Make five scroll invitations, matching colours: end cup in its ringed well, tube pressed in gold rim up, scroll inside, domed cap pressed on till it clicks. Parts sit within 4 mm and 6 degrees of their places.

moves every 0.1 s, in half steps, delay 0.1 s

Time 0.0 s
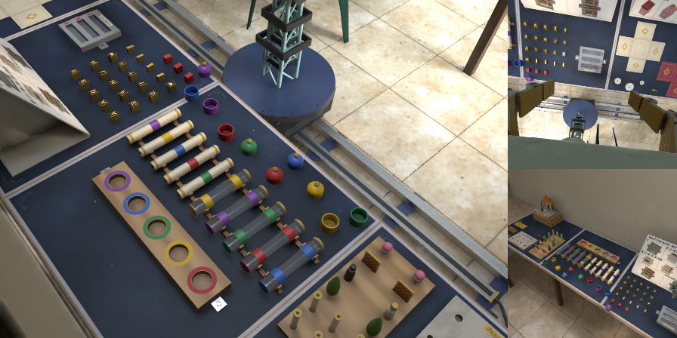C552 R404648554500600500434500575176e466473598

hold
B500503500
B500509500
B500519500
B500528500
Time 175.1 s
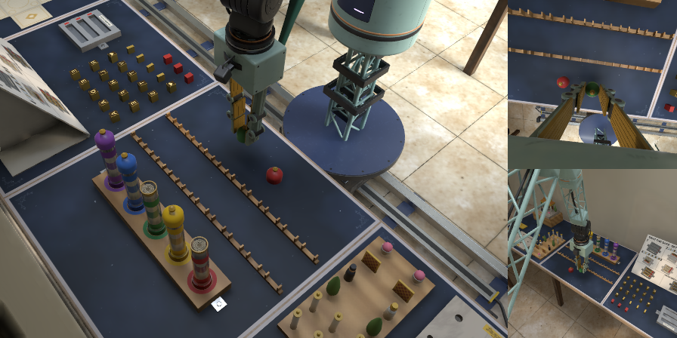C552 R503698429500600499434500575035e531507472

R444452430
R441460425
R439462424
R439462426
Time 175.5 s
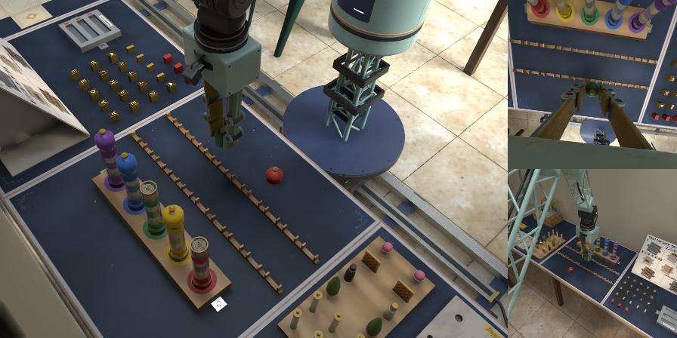C552 R491686414501600501434500575035e530507472

R439462424
R441464425
R439464424
R440464427
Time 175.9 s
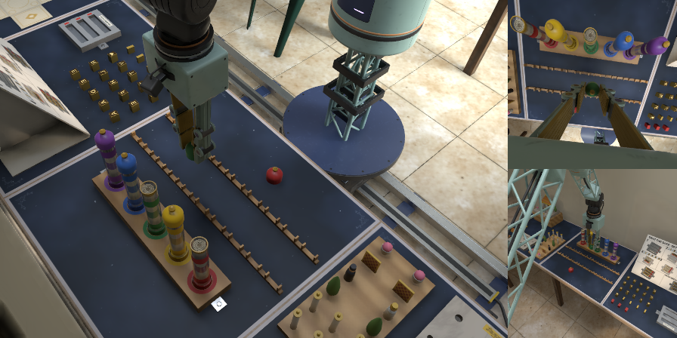C552 R478677398501600501434500575035e527513469

R440468427
R448474436
R454484442
R466500459
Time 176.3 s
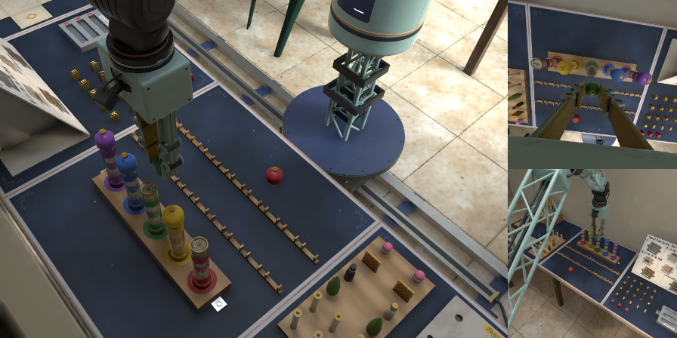C552 R466669383501600501434500575035e522523464

R477512473
R490512486
hold
hold
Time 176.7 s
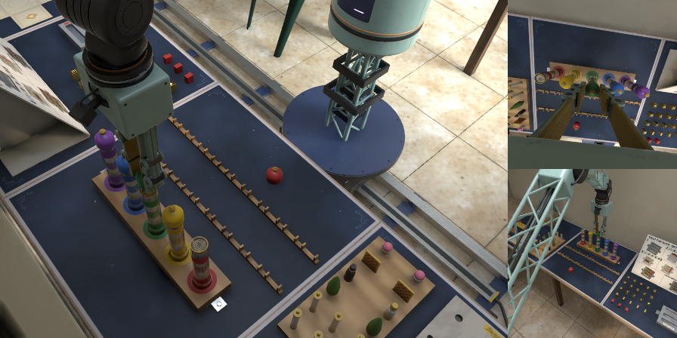C552 R461670376501600501434500575035e520529461

hold
R500510500
R500518500
R500524500
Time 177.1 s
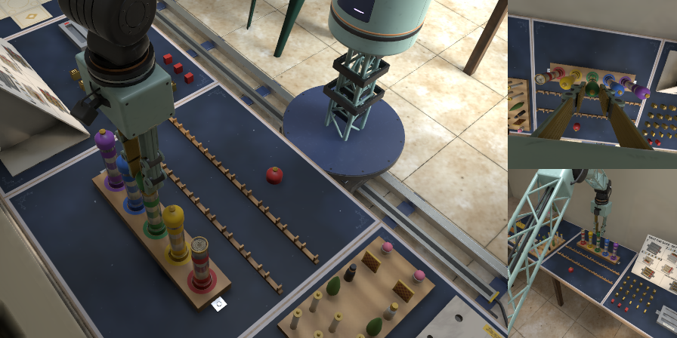C552 R461671376500600500434500575035e520529461

R500522500
R500520500
R500520500
R500518500
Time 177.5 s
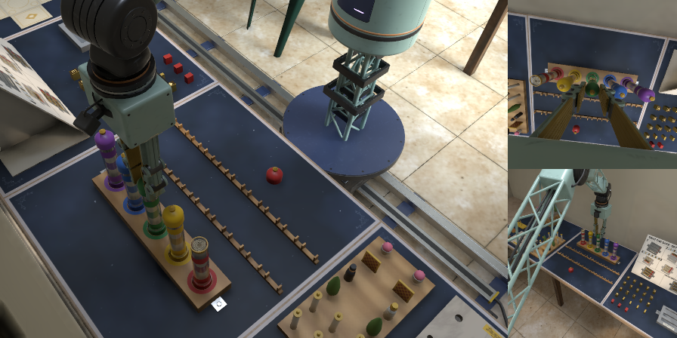C552 R461676376500600500434500575035e519532460

R500514500
R499512502
R500518500
hold
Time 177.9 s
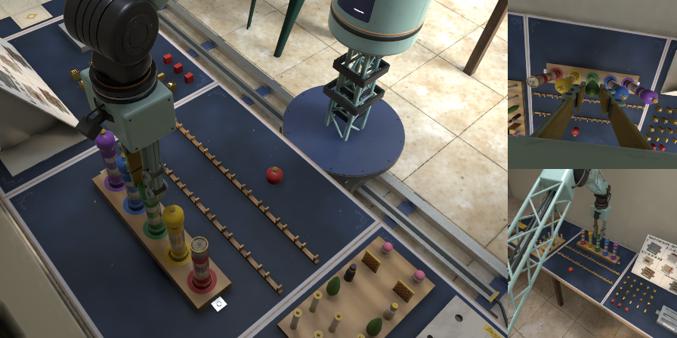C552 R461678376500600500434500575035e519533459

hold
R501508503
R501502503500500500516
hold
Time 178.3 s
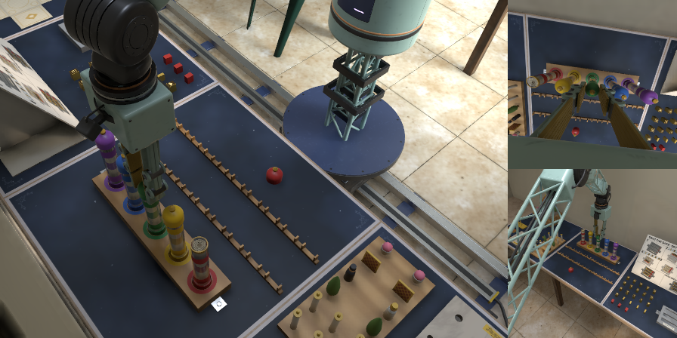C552 R461678376500600500434500575035e519533459

hold
R500500500
hold
R500498500
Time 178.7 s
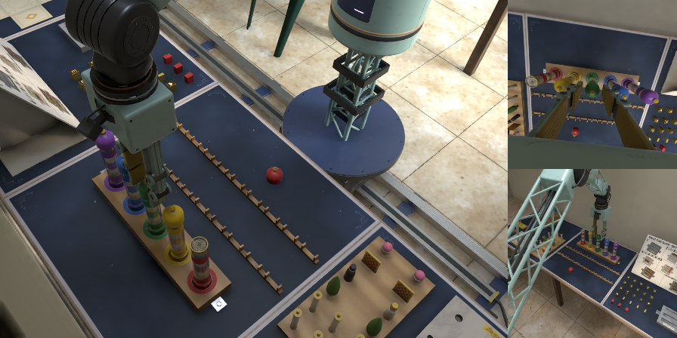C552 R461678376500600500434500575052e519533459

R500498500
R500478500
R507458504
R533462520
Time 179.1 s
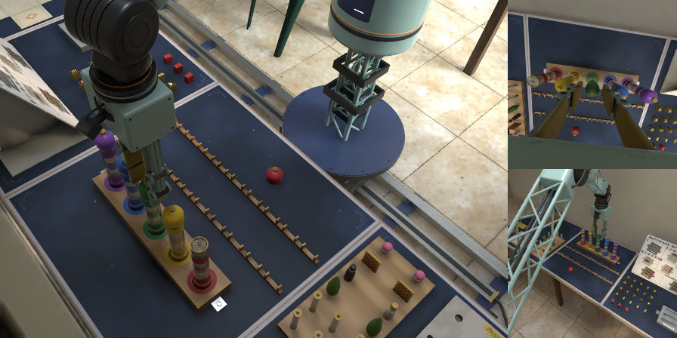C552 R461676376500600500434500575052e519532460

R563484538
R579510548
R584530550
R582544549
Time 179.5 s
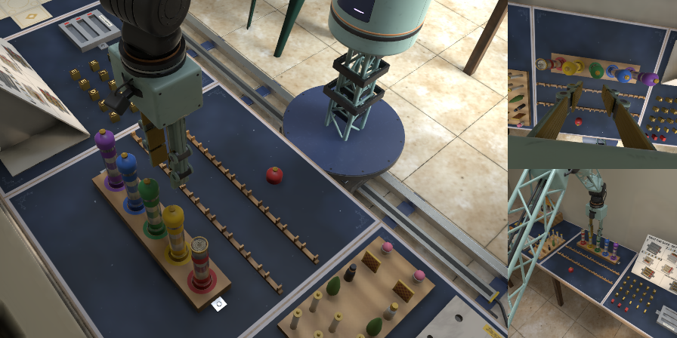C552 R473672383499600499434500575052e526519464

R582546551
R582544549
R584544550
R582544551
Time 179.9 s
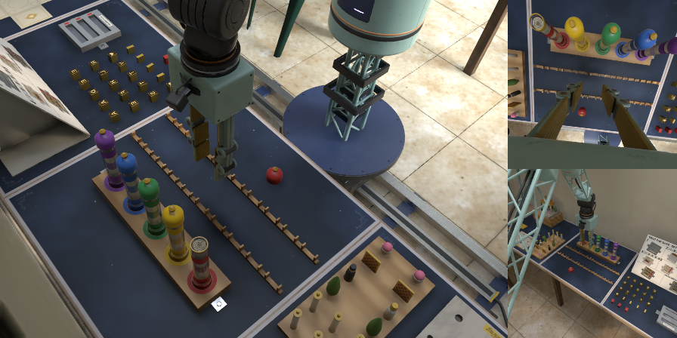C552 R491682395499600499434500575052e534512465

R582544551503500497503
R581548549
R577550547
R567548540
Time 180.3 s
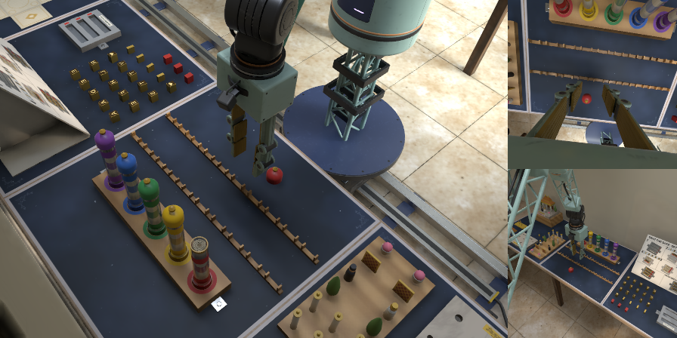C552 R509693406499600499434500575055e540509464

R554546533
R535542522
R519534513
R507518504
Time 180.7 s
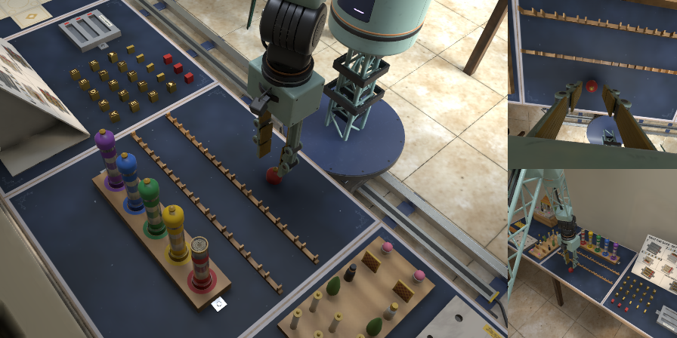C552 R521703413499600500434500575055e544512460

R502506501
hold
hold
R500514500
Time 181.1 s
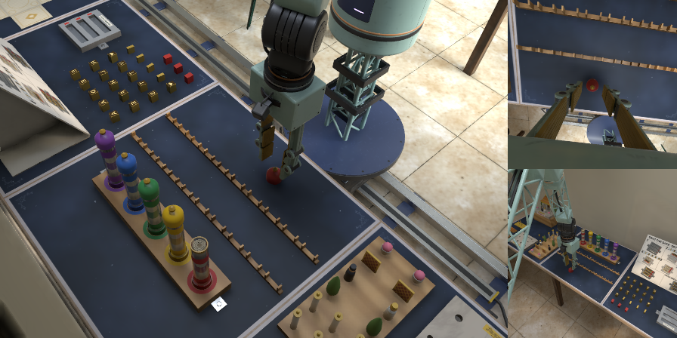C552 R522705414500600500434500575055e544514459

R500528500
R500536500
R500534500
R500530500
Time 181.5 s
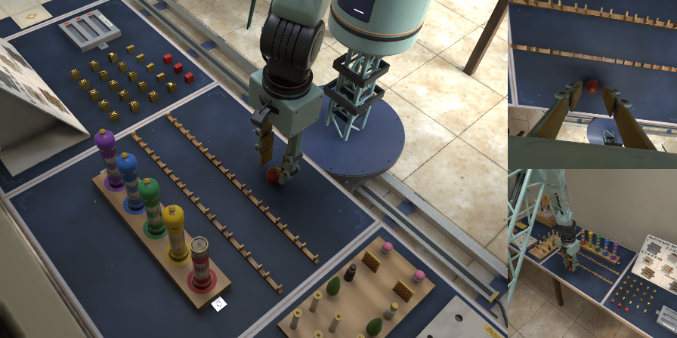C552 R522710414500600501434500575055e542518456

R500524500
R499512502
hold
hold
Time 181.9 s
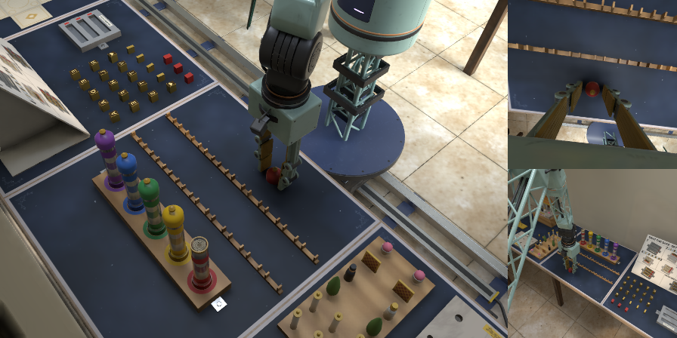C552 R522716414500600500434500575055e541522454

R502498501500500500471
hold
R500500500
hold
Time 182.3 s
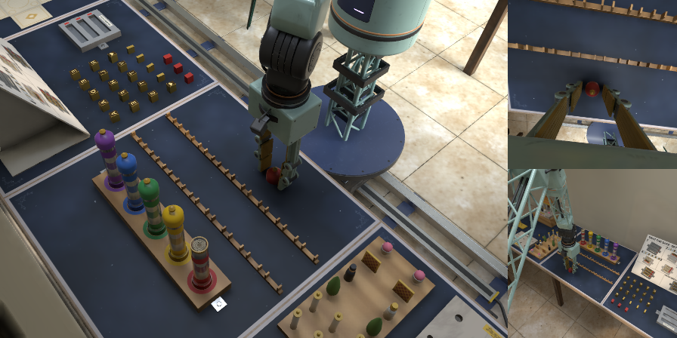C552 R522715414500600500434500575054e541522454

hold
hold
hold
hold
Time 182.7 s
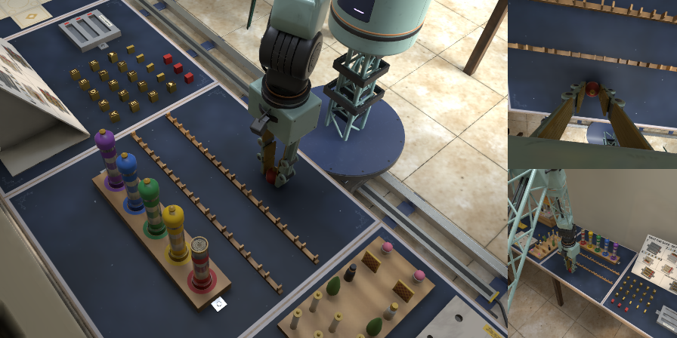C552 R522716414500600500434500575035e541522454

R500480500
R499456497
R494430487
R484420471
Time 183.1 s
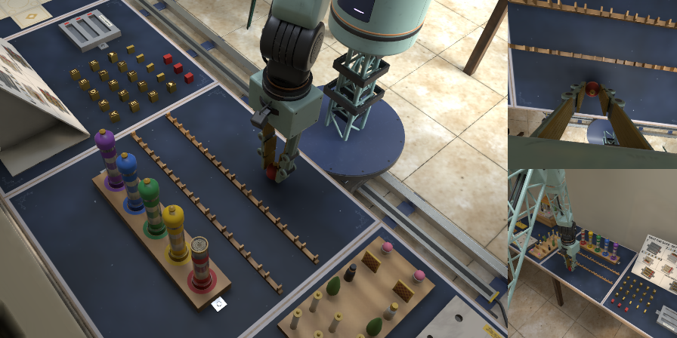C552 R522709414500600499434500575035e542518456

R474422453
R466432440
R459444427
R456452419
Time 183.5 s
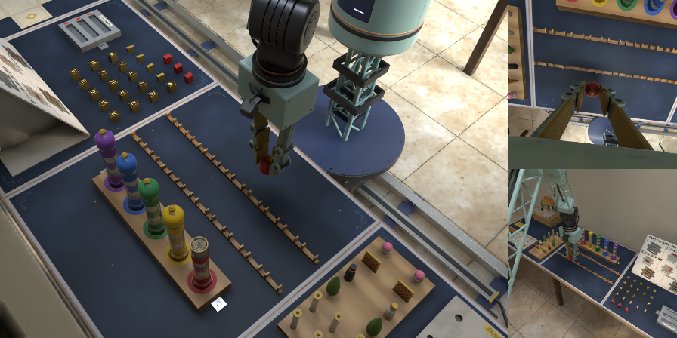C552 R516692403500600501434500575035e544510461

R453458416
R453462416
R453462414
R453464414
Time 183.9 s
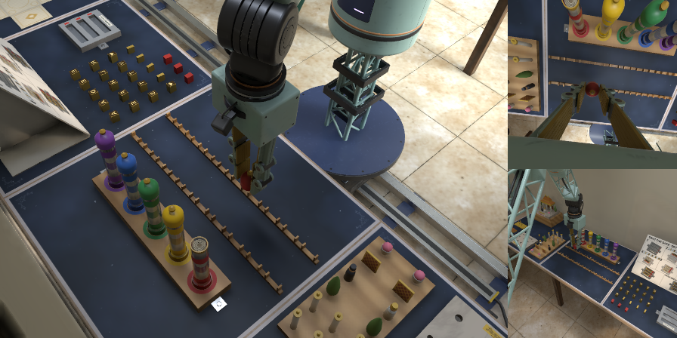C552 R506683384501600502434499575035e542514459

R451462414
R453464416
R453464416
R454468417
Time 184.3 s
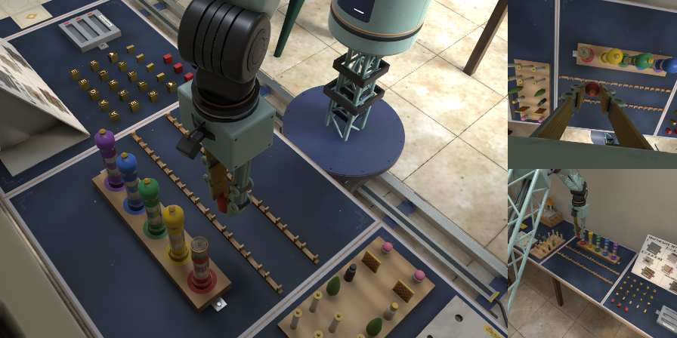C552 R496674366501600502434499575035e539523453

R458476424
R465486435
R474498451
R484510467
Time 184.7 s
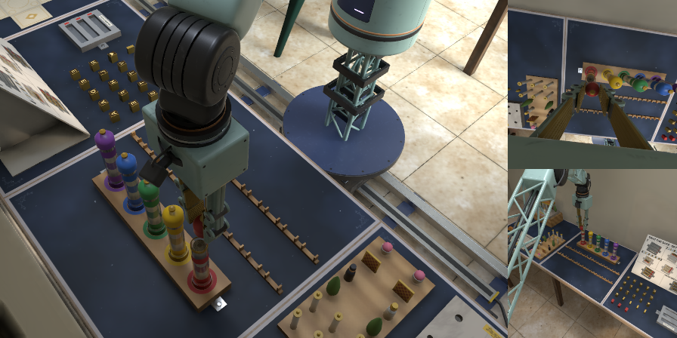C552 R487669351501600502434499575035e536536447

R493512485
R498504495
hold
hold
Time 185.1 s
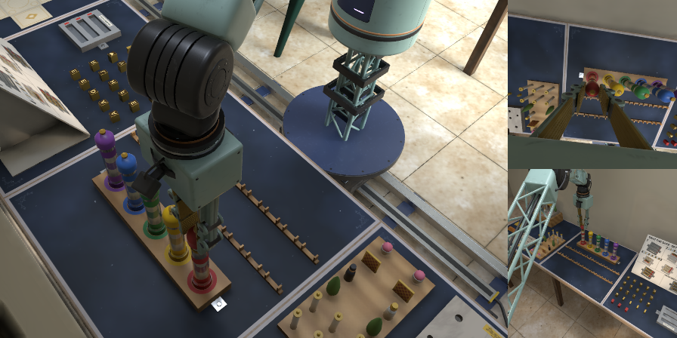C552 R486670348500600500434500575035e534541445

R503510499
R503516499
R500522500
R500520500
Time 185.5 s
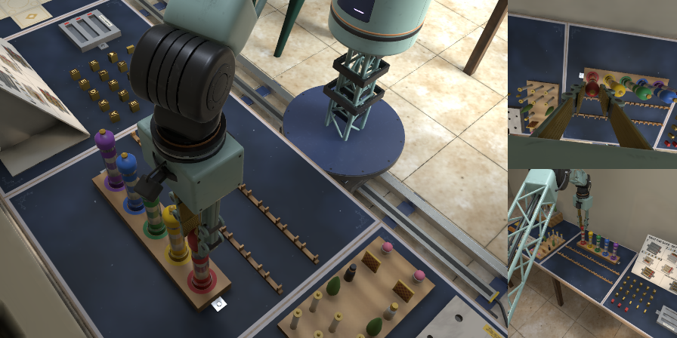C552 R486672348500600501434500575035e535542445

R500520500
R500520500
R500518500
R500516500
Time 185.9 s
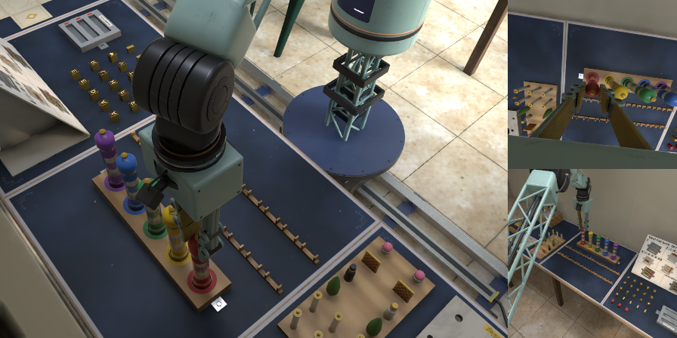C552 R486677348500600500434500575035e534544444

R500514500
R500514500
R499514502
hold
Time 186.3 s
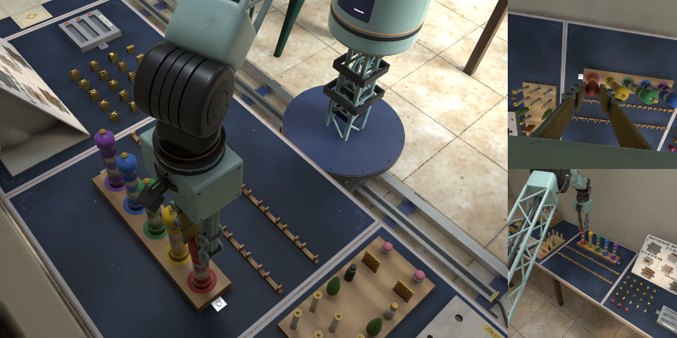C552 R486678348500600500434500575035e534545443

R502514501
hold
R500512500
R500506500
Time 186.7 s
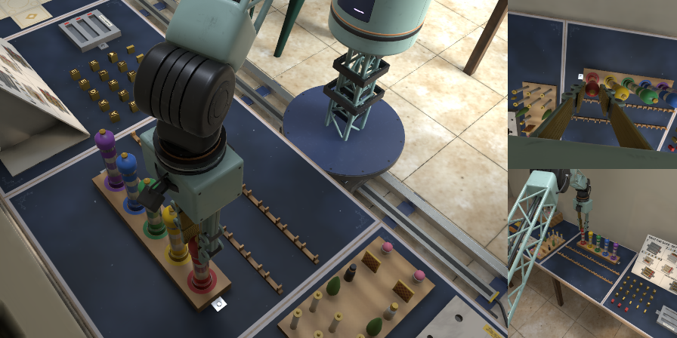C552 R486678348500600500434500575035e534545443

R500500500500500500516
hold
hold
R500500500
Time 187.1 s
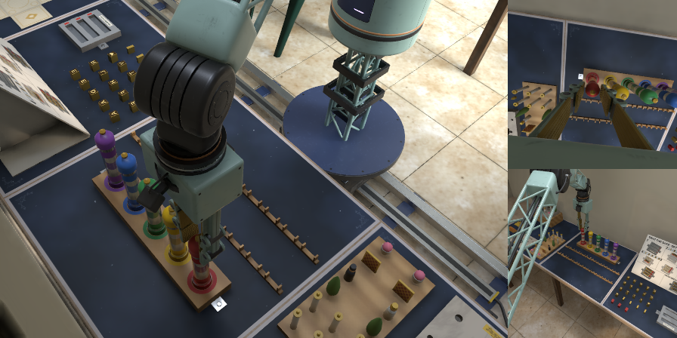C552 R486678348500600500434500575049e534544443

R500494500
R500478500
R501458503500500500503
R508436507
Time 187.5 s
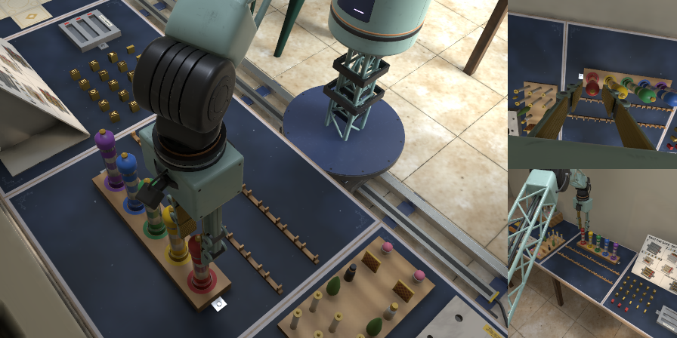C552 R486675348500600500434500575054e534543444

R518422515500500500512
R536428531
R552442545501500498512
R555462548
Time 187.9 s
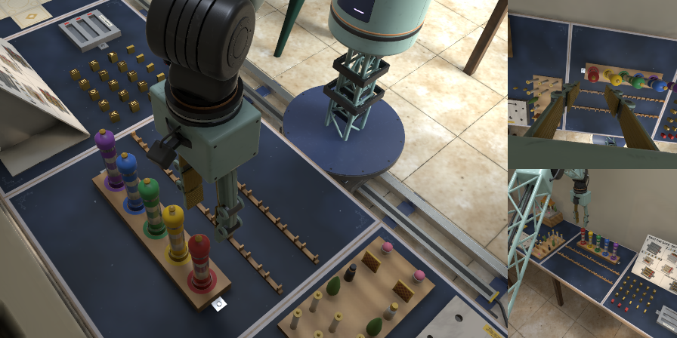C552 R492660353499600499434500575070e538530449

R550474545503500499505
R539486534
R528490524
R515496511
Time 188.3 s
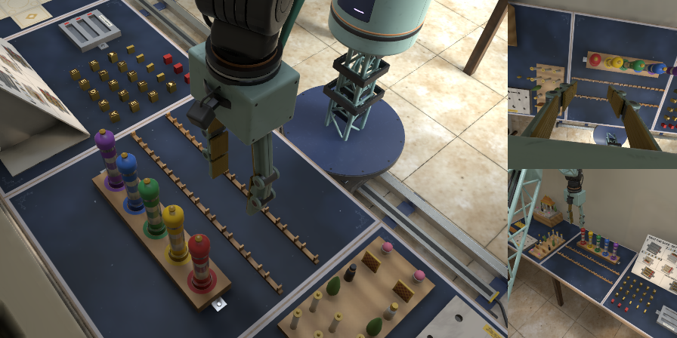C552 R502654362499600498434501575080e545515457

hold
hold
hold
hold
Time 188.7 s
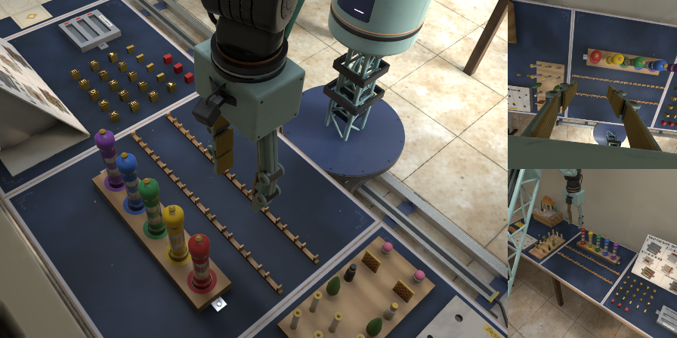C552 R503654362500600500434500575080e546513457

hold
hold
hold
hold
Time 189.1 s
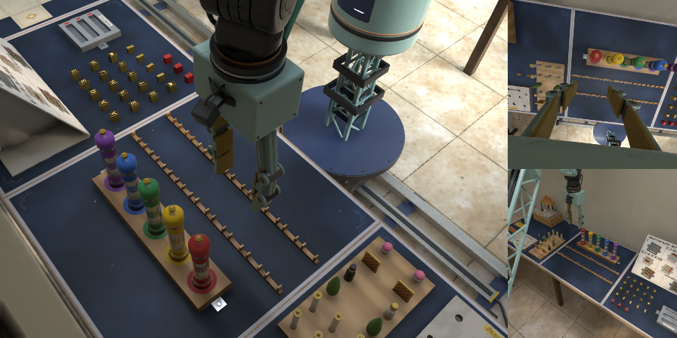C552 R503654362500600500434500575080e546514457

hold
hold
hold
hold
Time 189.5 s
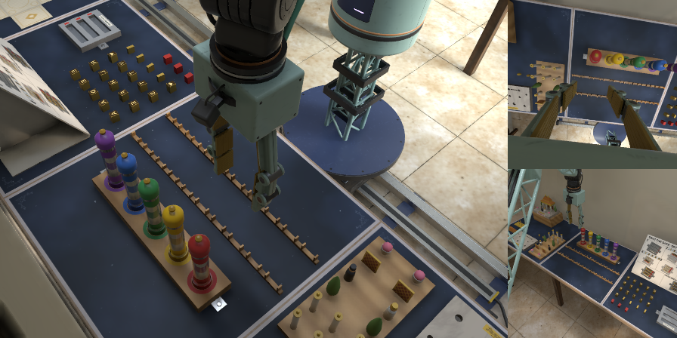C552 R503654362500600500434500575080e546514457

done
